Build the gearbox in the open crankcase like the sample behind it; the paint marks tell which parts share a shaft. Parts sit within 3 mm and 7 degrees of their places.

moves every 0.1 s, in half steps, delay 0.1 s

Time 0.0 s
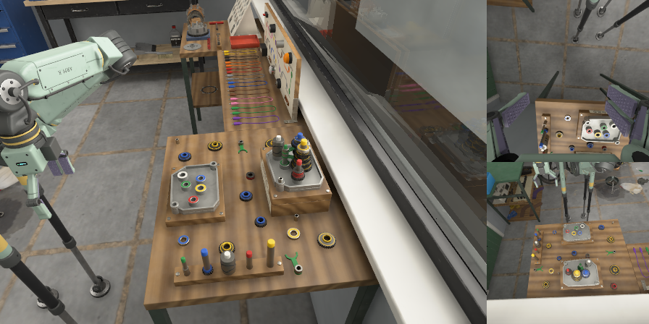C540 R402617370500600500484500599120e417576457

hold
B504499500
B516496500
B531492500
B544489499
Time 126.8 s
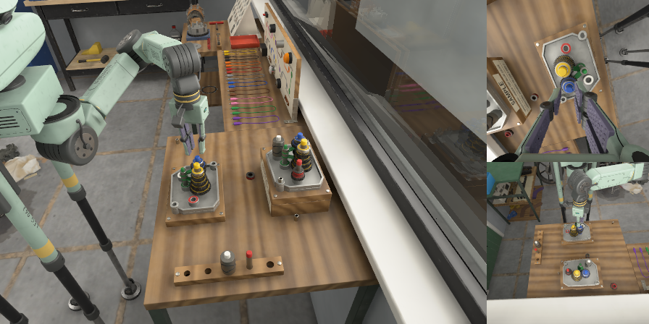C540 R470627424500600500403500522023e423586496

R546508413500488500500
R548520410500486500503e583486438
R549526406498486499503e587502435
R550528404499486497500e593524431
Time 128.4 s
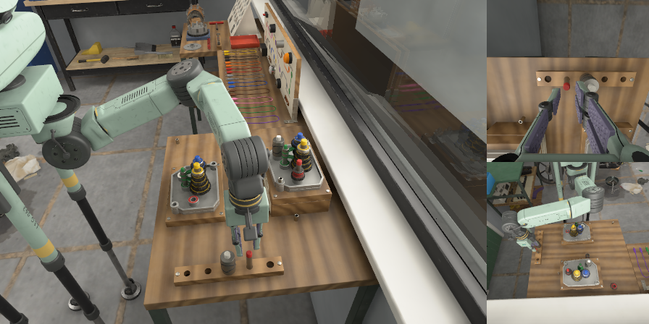C540 R504647357500600500401500490026e469590440

hold
hold
R499518502
R500534500
R500538500
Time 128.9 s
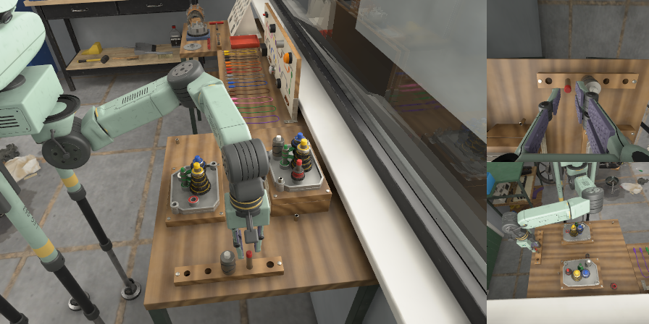C540 R504649357500600500401500490026e469592440

R500532500
R500522500
R500510500500500500481
R500504500
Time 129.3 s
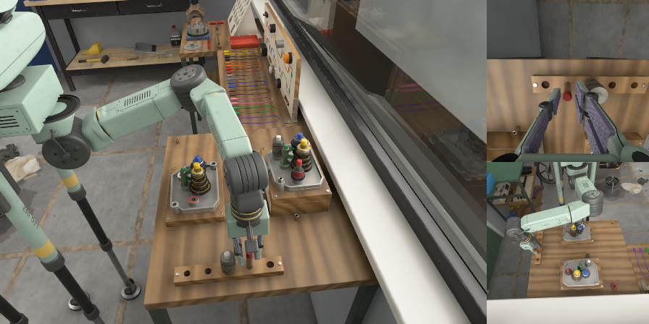C540 R504655357500600500401500490026e470594441

hold
R500502500
hold
hold
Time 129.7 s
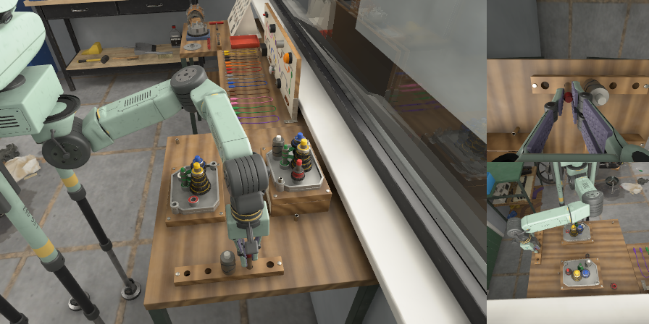C540 R504656357500600500401500490012e470594441

hold
hold
R500490500
R500478500
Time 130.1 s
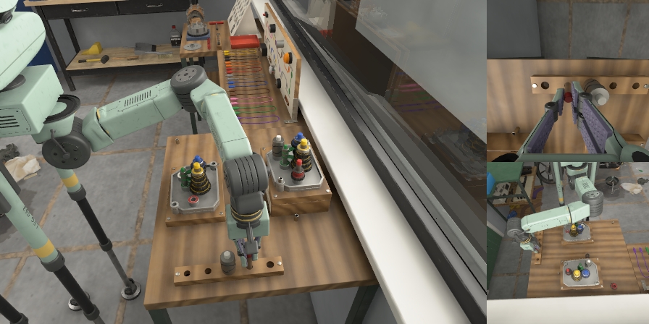C540 R504656357500600500401500490011e470594441

R500466500
R499460502
R489452513
R478444527500498500500
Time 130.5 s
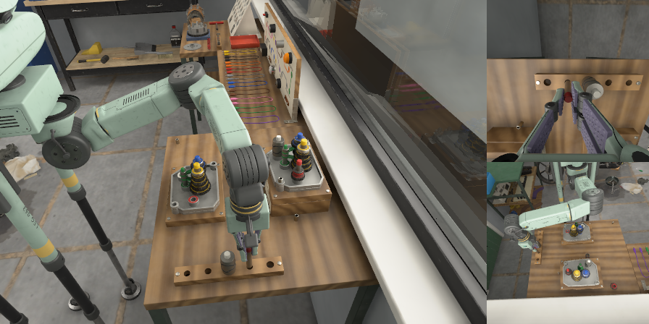C540 R504648357500600500401500490011e469590441

R459452549
R442468570501496503500
R433484583501496503500e468514589
R430492586501496503500e465526592
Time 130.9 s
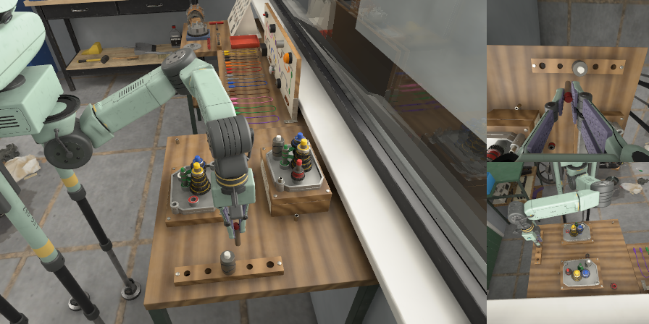C540 R494639370501600500401501487011e462587457

R430498586501494503500e454518591
R430498586501494503500e443506588
R430500586501496503500
R431502584501496503500
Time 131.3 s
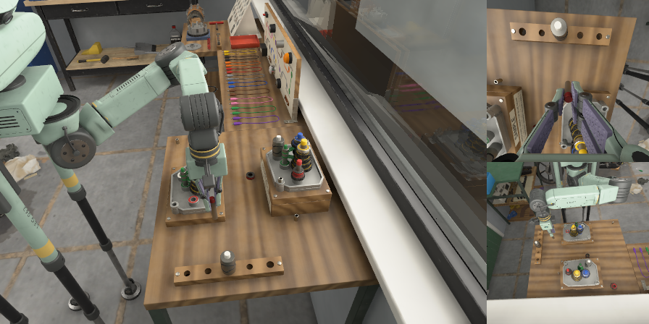C540 R479638389501600500401501484011e450589477

R440506574501496503500
R452508559
R465512541e453498538
R479514525500498500500e466496524
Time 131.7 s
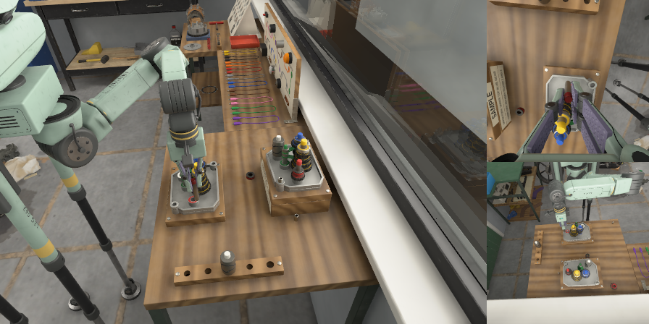C540 R467640404500600500402500482011e437591489

R490510511e486500511
Re496500503
R500500500
hold
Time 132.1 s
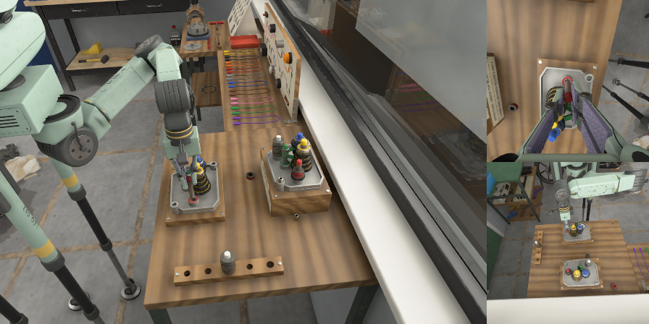C540 R465641406500600500402500481011e435591491

hold
R502504501
R502508501
R502510501
R500510500
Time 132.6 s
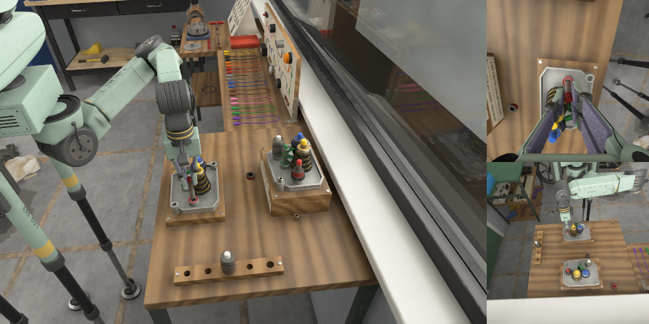C540 R465643406500600500402500481011e435591491

R500508500
R500508500
R500510500
R500510500
